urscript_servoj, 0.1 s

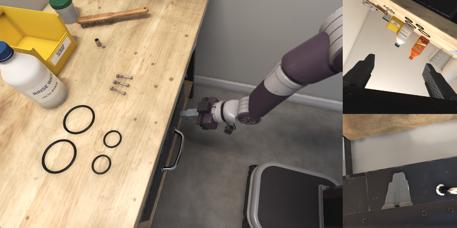R joints -12 80 31 56 14 -45 -4, 626 -108 26, 84 0 -54, 0 100 0, 0. L joints 34 47 35 102 -64 -88 19, 498 242 271, 86 -51 -7, 44 81 -39, 94. Torso joints 790. Camera 543 180 639, 19 -41 -89, -96 -28 -7
servoj([-0.2087, 1.3967, 0.5494, 0.9720, 0.2443, -0.7891, -0.0637]) # right
rq_move(255) # right
servoj([0.5934, 0.8284, 0.6044, 1.7758, -1.1231, -1.5287, 0.3356]) # left
rq_move(0) # left
set_torso([0.790])

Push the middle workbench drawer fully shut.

servoj([-0.2001, 1.5138, 0.4669, 0.8416, 0.2561, -0.7595, -0.0994]) # right
servoj([0.5935, 0.8302, 0.6040, 1.7737, -1.1243, -1.5293, 0.3362]) # left
